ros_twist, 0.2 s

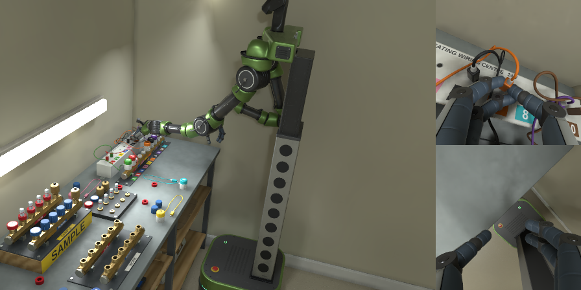R 300 -138 143, 1 0 -100, -64 -77 -1, 49, tips 0 -34 145, 12 33 146, -12 32 147. L 769 -69 101, 76 -7 -65, 16 -94 29, 0, tips 0 7 143, 12 -13 146, -12 6 140. Base. Camera -162 2007 1119, 18 -89 -41, -96 -24 10

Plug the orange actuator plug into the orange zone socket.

right_twist: {linear: {x: 0.000, y: 0.000, z: 0.000}, angular: {x: 0.00, y: 0.00, z: 0.00}}
right_gripper: {position: 0.050}
right_thumb: {thumb_x: 0.000, thumb_y: 0.000, thumb_z: 0.000}
right_index: {index_x: 0.000, index_y: 0.000, index_z: 0.000}
right_middle: {middle_x: 0.000, middle_y: 0.000, middle_z: 0.000}
left_twist: {linear: {x: 0.002, y: 0.000, z: -0.001}, angular: {x: 0.01, y: 0.01, z: 0.02}}
left_gripper: {position: 0.000}
left_thumb: {thumb_x: 0.000, thumb_y: -0.017, thumb_z: -0.024}
left_index: {index_x: 0.000, index_y: -0.019, index_z: 0.027}
left_middle: {middle_x: 0.000, middle_y: 0.000, middle_z: 0.000}
cmd_vel: {linear: {x: 0.000, y: 0.000}, angular: {z: 0.00}}
